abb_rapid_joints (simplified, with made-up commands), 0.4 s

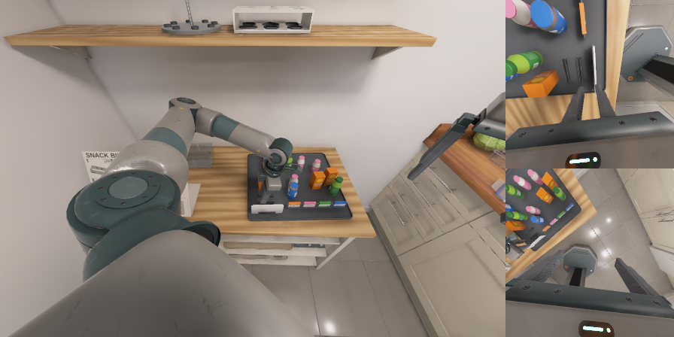R joints 120 28 -97 108 -63 89 -102, 516 -86 456, 0 0 -100, 0 -100 0, 128. L joints 71 58 -92 127 -105 90 31, 424 311 113, -12 11 -99, -64 -77 -1, 28. Torso joints 816. Base. Head 45 47. Camera 113 58 721, 48 48 -73, 71 -71 0
T_ROB_R: MoveAbsJ [120.2,27.8,-96.9,107.8,-62.6,89.3,-101.8], v10, fine, tool0;
T_ROB_R: g_MoveTo 128.0;
T_ROB_L: MoveAbsJ [71.4,57.7,-92.3,127.2,-104.9,90.3,31.1], v10, fine, tool0;
T_ROB_L: g_MoveTo 28.1;
Set_torso [816.0];
Set_base [0.0,0.0,0.0];
Set_head [45.0,46.9];

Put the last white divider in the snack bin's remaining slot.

T_ROB_R: MoveAbsJ [120.2,27.8,-96.8,107.8,-62.5,89.3,-101.7], v10, fine, tool0;
T_ROB_L: MoveAbsJ [71.6,53.6,-92.3,126.5,-104.1,91.4,30.3], v80, fine, tool0;
Set_head [44.9,46.8];
